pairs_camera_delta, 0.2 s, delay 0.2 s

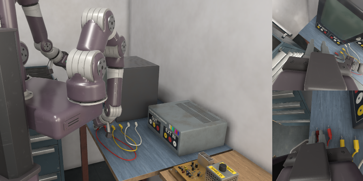R -198 181 1199, -44 44 78, 82 -17 55, 13. L -335 -104 1254, 39 47 79, 82 21 -53, 26. Base. Camera 585, 3 -95 -33

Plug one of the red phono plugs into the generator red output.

R: position x=+0 y=-4 z=-1 rotation rx=-0.2 ry=+0.3 rz=-0.3 grip=-12 | L: position x=+6 y=+3 z=-4 rotation rx=-0.1 ry=+1.2 rz=+0.4 | base forward=+0 left=+0 turn_left=+0.0
